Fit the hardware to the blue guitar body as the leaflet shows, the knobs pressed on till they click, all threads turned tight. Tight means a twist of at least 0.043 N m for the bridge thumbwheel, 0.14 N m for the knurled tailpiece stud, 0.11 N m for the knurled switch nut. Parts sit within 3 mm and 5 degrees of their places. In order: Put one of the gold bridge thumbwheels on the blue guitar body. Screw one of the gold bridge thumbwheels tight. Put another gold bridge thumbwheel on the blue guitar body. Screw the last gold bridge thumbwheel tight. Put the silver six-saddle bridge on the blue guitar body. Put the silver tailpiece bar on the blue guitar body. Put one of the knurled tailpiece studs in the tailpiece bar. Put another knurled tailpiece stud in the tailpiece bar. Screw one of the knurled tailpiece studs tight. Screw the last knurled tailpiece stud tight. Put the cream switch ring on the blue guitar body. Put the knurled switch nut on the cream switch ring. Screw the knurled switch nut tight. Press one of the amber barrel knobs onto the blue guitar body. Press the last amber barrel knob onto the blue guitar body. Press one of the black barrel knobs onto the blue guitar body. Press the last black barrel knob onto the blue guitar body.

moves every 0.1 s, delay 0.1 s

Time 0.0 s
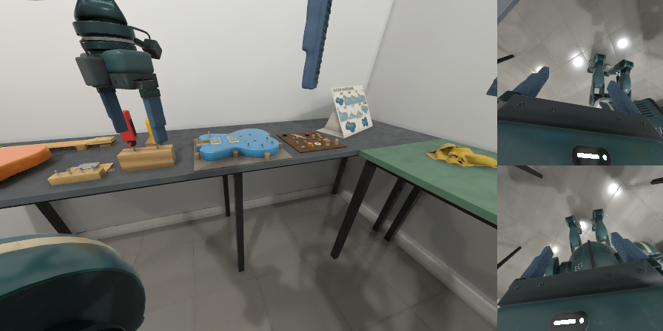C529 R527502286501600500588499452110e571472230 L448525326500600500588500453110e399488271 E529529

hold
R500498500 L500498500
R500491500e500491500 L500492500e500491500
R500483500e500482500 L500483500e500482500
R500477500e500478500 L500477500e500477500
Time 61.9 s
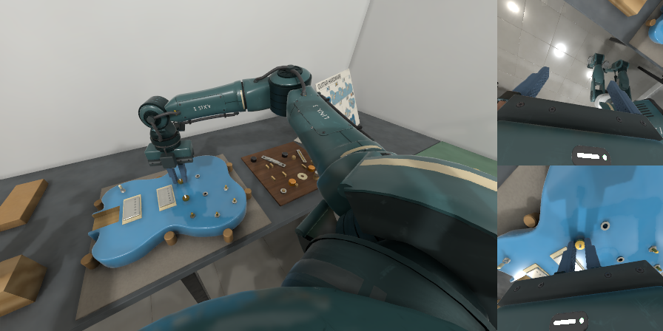C539 R446592344500600500600500507018e521525346 L389521209500600500572500570110e426484146 E457539

R500500500499560500500e499492498
R500500500499560500500
R500500500500560499500
R500500500500560499500
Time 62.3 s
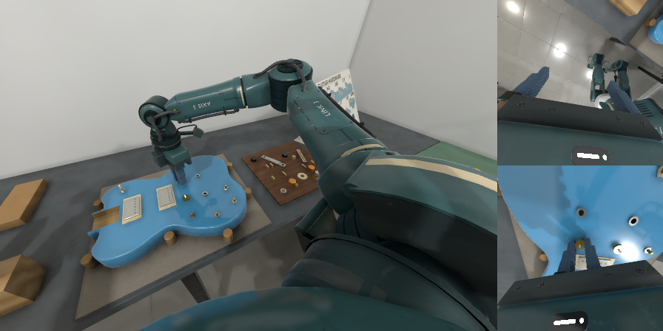C539 R446591344500600500569500427018e521522345 L389521209500600500572500570110e426484146 E457539

R500500500500560500500
R499500500500560500500
R499500500499559500500e499493498
R499500500499559500500
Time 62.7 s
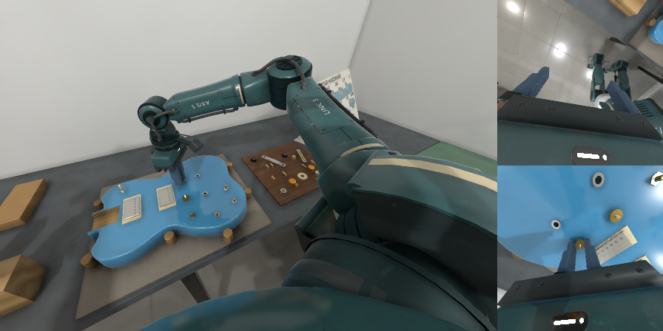C539 R446591344501600500488500401018e520521345 L389521209500600500572500570110e426484146 E457539

R499500500500560500500
R499500500500560500500
R500500500500560500500e498489496
R500500500500560500500
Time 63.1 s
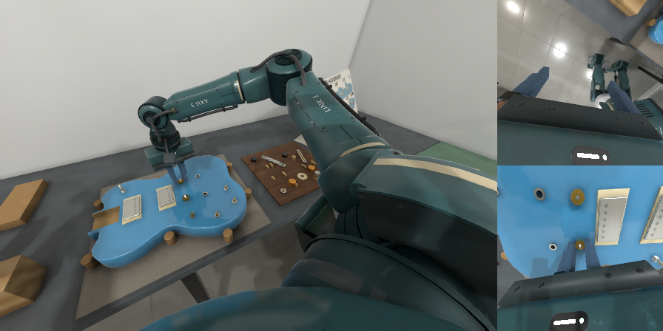C539 R446592344500600500416500446018e519518344 L389521209500600500572500570110e426484146 E457539

R500500500500560500500
R499500500500559500500
R499500500499559500500
R500500500499559500500
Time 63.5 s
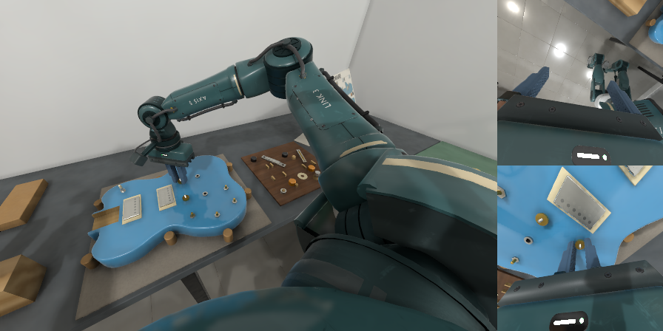C539 R446591344500600500405500531018e518514342 L389521209500600500572500570110e426484146 E457539

R500500500500560500500e495488494
R500500500500560499500
R500500500499546499500
R500500499499523500500
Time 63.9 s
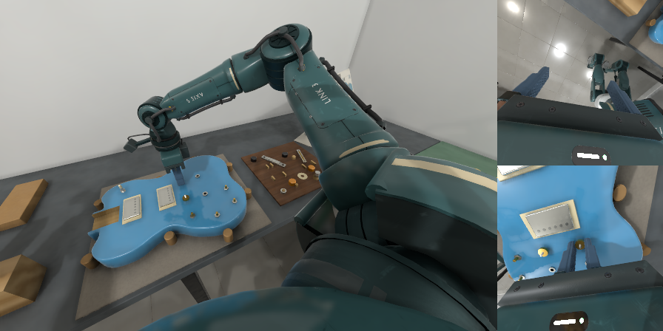C539 R446591344500600500461500592018e517509340 L389521209500600500572500570110e426484146 E457539

hold
hold
hold
R500500500500500500510
R500500500500500500508
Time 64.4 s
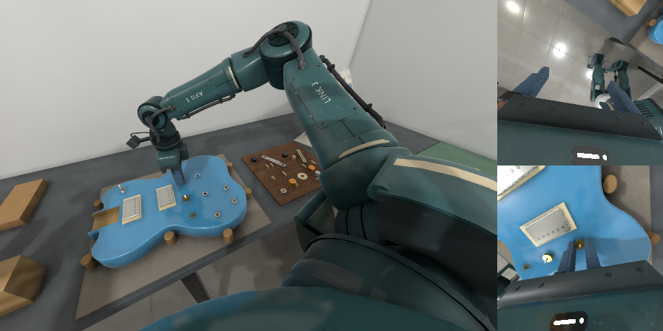C539 R446591344500600500472500596018e516508340 L389521209500600500572500570110e426484146 E457539

hold
R500500500
R500500500500487500500
R500500500500463500500
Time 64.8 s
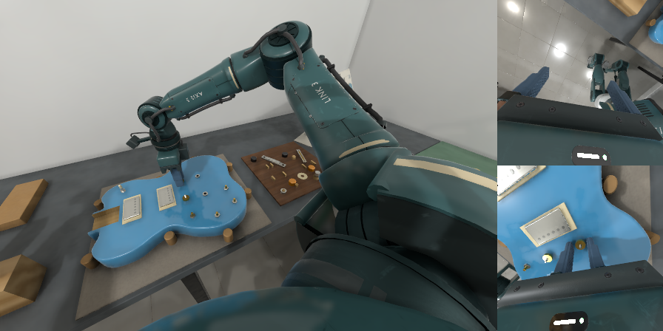C539 R446591344500600500472500596026e516508340 L389521209500600500572500570110e426484146 E457539

R500500500500446500500
R500501500500441500500
R500500500501441501500
R500500500501441501500e503506503
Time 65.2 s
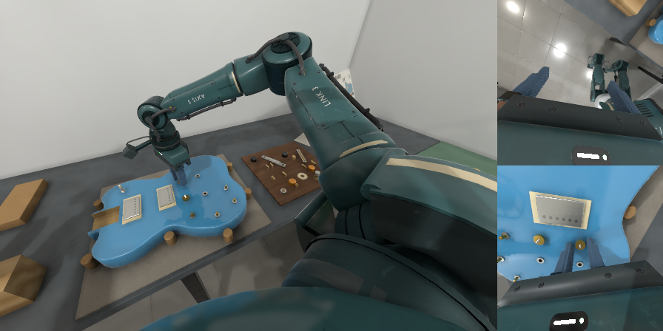C539 R446591343500600500418500557026e518512342 L389521209500600500572500570110e426484146 E457539

R500500500500440500500
R500500500500440500500
R500500501500440500500
R500500500501441500500
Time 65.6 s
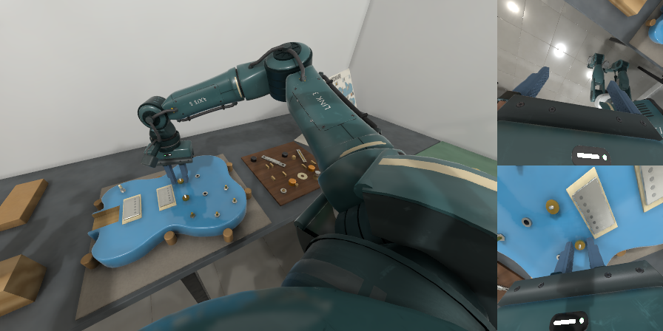C539 R446591343500600500404500473026e519516343 L389521209500600500572500570110e427484146 E457539

R500500500501441501500e502505502
R500500500500440501500
R500500500500440500500
R500500500501440500500
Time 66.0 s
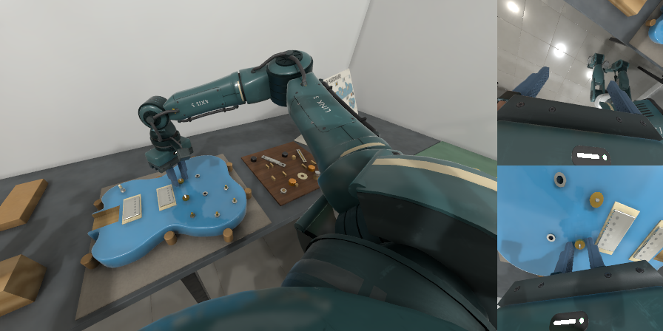C539 R446591343500600500459500409026e520519344 L389521209500600500572500570110e427484146 E457539

R500500500500440500500
R501500500500440500500e501503501
R500501500500441500500
R500500500500441501500
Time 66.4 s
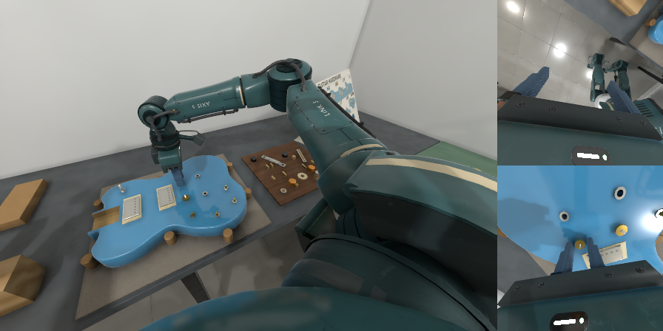C539 R446591343500600500545500411026e520522345 L389521209500600500572500570110e427484146 E457539

R500500500500441501500
R500500501501440500500
R500500500501440500500e498502500
R500500500500440500500
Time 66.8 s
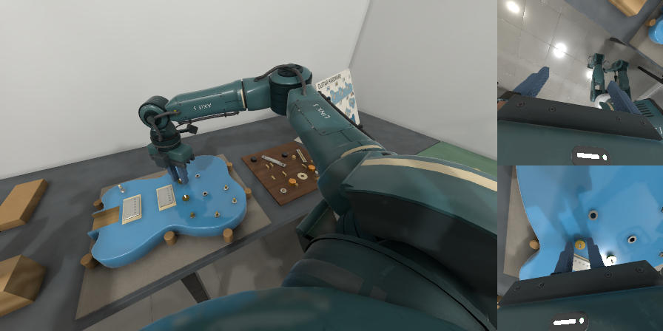C539 R446592344500600500597500478026e521525346 L389521209500600500572500570110e426484146 E457539

R500500500500440500500
R500500500500440500500
R500500500501440500500
R500500500501440501500e502502501
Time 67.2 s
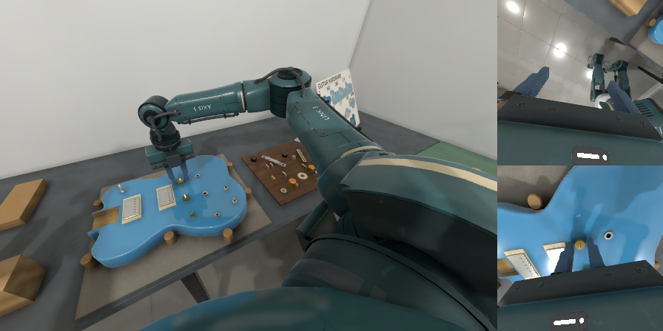C539 R446591344500600500579500561026e521526346 L389521209500600500572500570110e426484146 E457539

R500500500500454500474
R500500500500477500500
hold
hold
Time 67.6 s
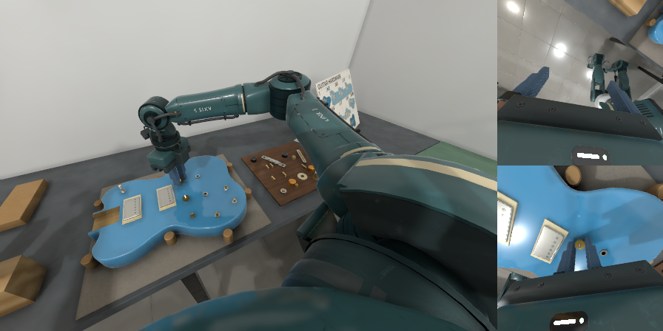C539 R446592343500600500527500596018e521528347 L389522209500600500572500570110e426484146 E457539

hold
hold
R500500500500513500500
R500500500500537500500
R500500500499554500500e499495499
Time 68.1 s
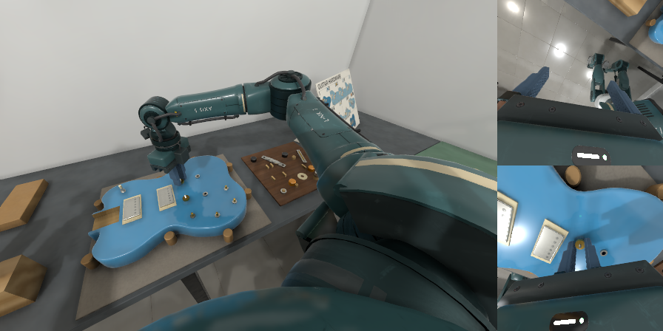C539 R446592343500600500533500594018e521528347 L389522209500600500572500570110e426484146 E457539

R500500500499558500500
R500500500499559500500
R500500500499560500500
R500500500500560500500e500495499
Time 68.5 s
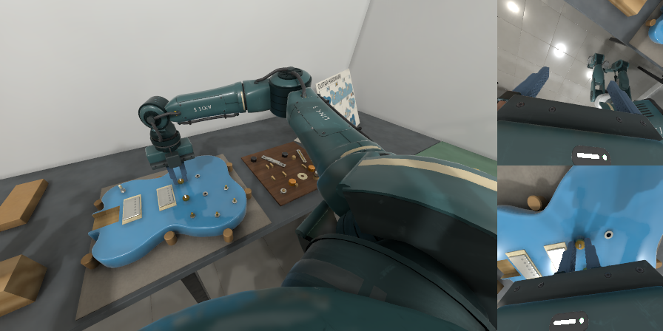C539 R446592344500600500592500540018e521526346 L389521209500600500572500570110e426484146 E457539

R500500500500559500500
R500500500500559500500e498492498
R500500500499560500500
R500500500499560500500
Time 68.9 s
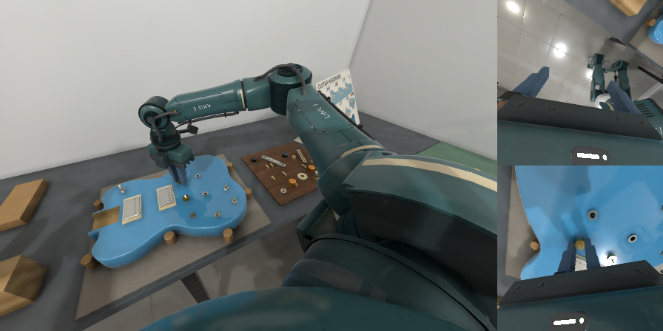C539 R446592344500600500589500455018e521523346 L389521209500600500572500570110e426484146 E457539

R500500500499560500500
R500500500500560499500
R500500500500560499500e497491497
R500500500499560500500
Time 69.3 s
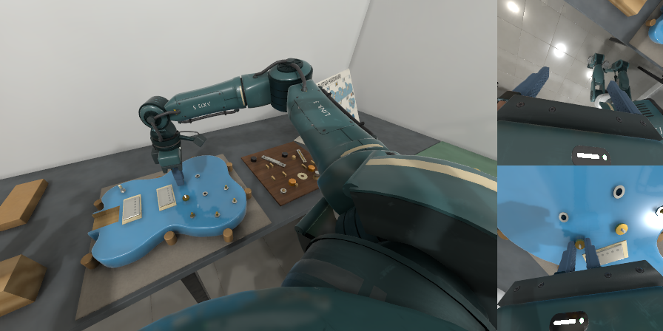C539 R446592344500600500521500402018e520522345 L389521209500600500572500570110e426484146 E457539

R500500500500559500500
R500500500500559500500
R500500500500560500500
R500500500499560500500e497491497
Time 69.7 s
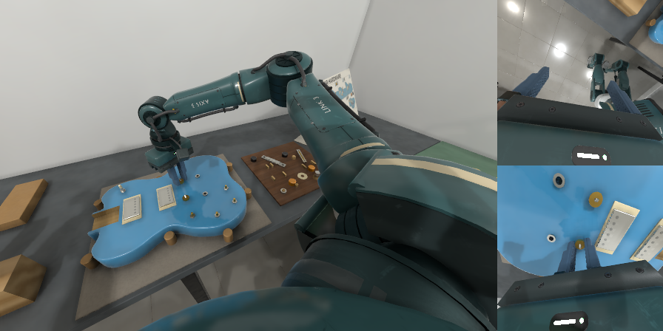C539 R446591344500600500439500421018e520519344 L389521209500600500572500570110e426484146 E457539

R500500500499559500500
R500500500500559500500
R500500500500560500500
R500500500499560500500
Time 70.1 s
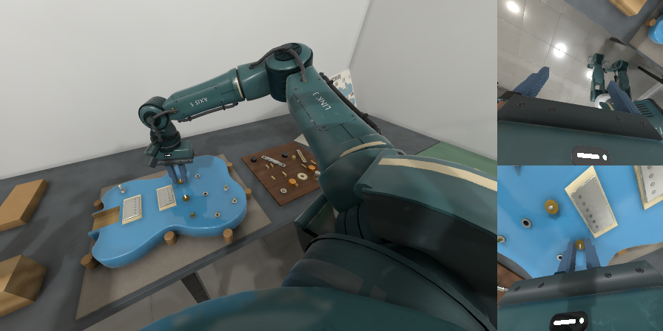C539 R446592344500600500400500497018e519515343 L389522209500600500572500570110e426484146 E457539

R500501500499560500500e495490495
R500501500499559499500
R500501499499560499500
R500500499500547499500
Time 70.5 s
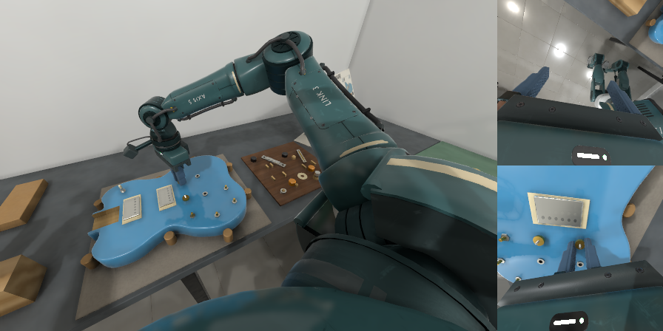C539 R446592344500600500434500575018e517511341 L389521209500600500572500570110e426484146 E457539

R500500499500523500500
hold
hold
R500500499500500500510
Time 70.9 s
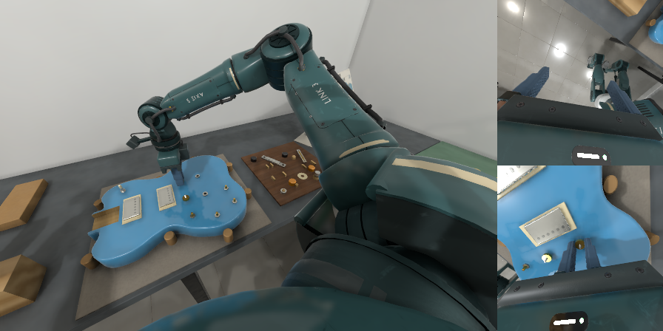C539 R446592344500600500471500596018e517509340 L389521209500600500572500570110e426484146 E457539

R500500499500500500508
hold
R500500501
R500500501500496500500
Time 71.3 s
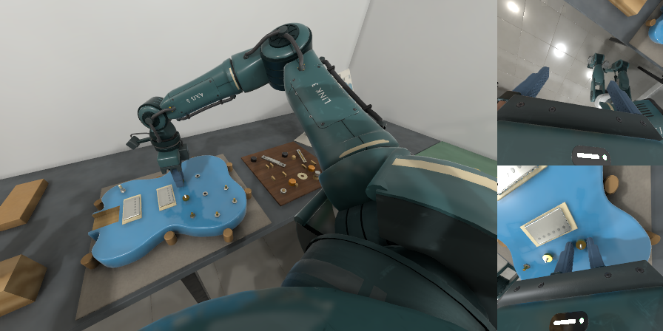C539 R446592343500600500472500596026e517509340 L389521209500600500572500570110e426484146 E457539

R500500500500475500500
R500500500500453500500
R500501501500443500500
R500500500500441500500e502509504
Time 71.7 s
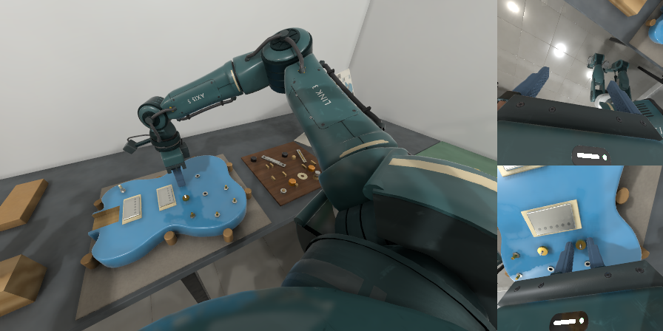C539 R446592343500600500440500580026e517511341 L389521209500600500572500570110e426484146 E457539

R500500500501440500500
R500500500501440501500
R500500500500440500500
R500500500500441500500e501506502
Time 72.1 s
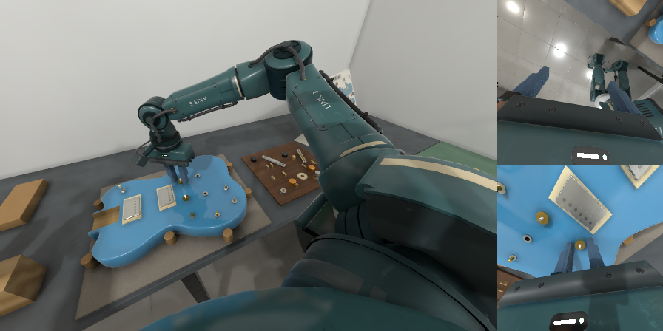C539 R446592344500600500400500505026e519515343 L389521209500600500572500570110e427484146 E457539

R500500500500440500500
R500500500501440501500
R500500501501440501500
R500500500500440500500
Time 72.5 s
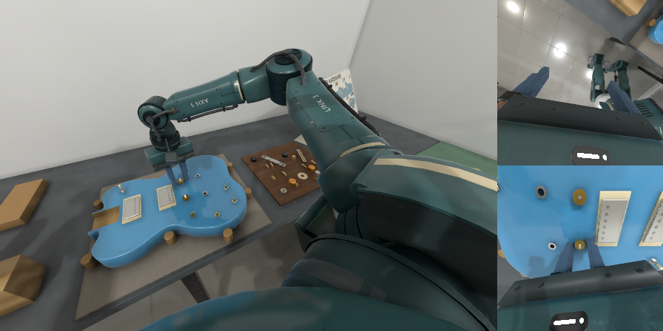C539 R446591344500600500433500426026e520518344 L389521209500600500572500570110e427484146 E457539

R500500500500440500500e500503501
R500500500500441500500
R500500500501441500500
R500500500501440500500
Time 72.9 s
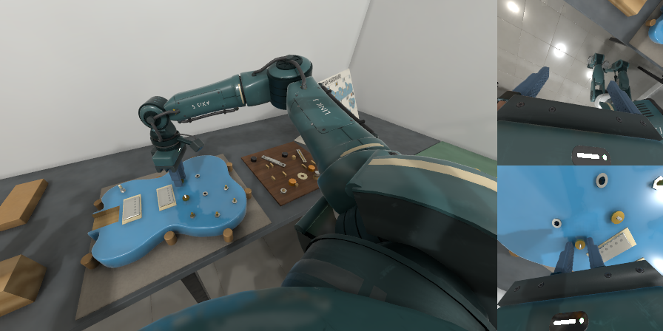C539 R446592344500600500514500401026e520521345 L389521209500600500572500570110e427484146 E457539

R500500500500440500500
R500500500500441500500
R500500500500441500500e501504501
R500500500500440500500
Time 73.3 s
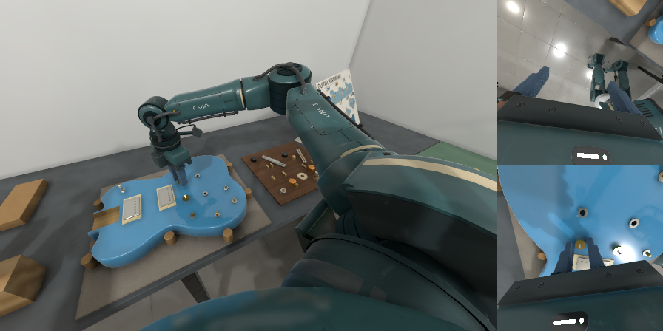C539 R446592344500600500585500448026e521524346 L389521209500600500572500570110e426484146 E457539

R500500500500440500500
R500500500500440500500e502504501
R500501500500440500500
R500500500500440501500
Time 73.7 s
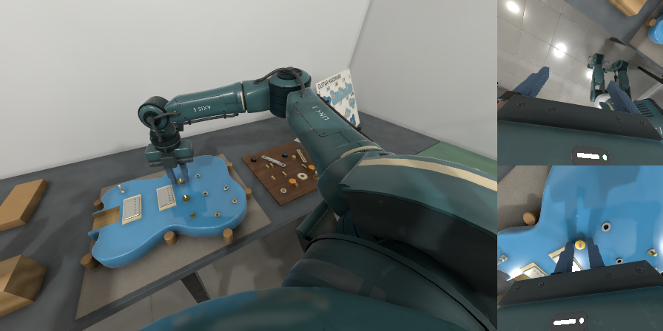C539 R446592343500600500595500533026e521526346 L389521209500600500572500570110e426484146 E457539

R500500500500441501500e500501500
R500500500501445500474
R500500500501464500500
R500500500
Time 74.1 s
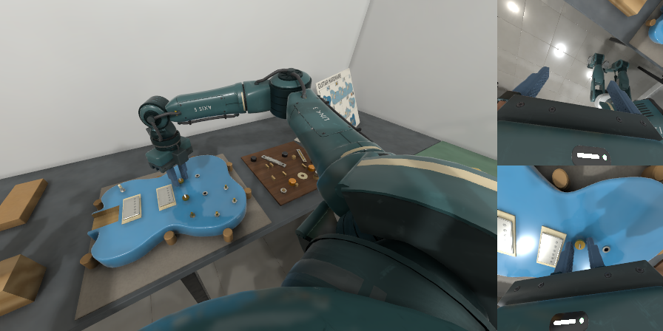C539 R446591344500600500537500593026e521527346 L389521209500600500572500570110e427484146 E457539

hold
R500500500500504500500
R500500500500525500500
R500500500499547500500
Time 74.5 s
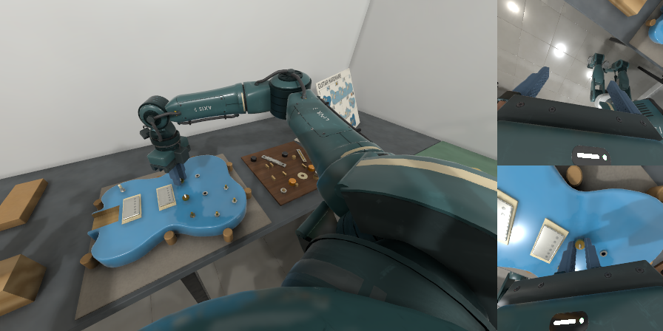C539 R446591343500600500528500596018e521527346 L389521209500600500572500570110e427484146 E457539

R500500500499557500500
R500500500499559500500e499494499
R500500500500560500500
R500500500500560500500
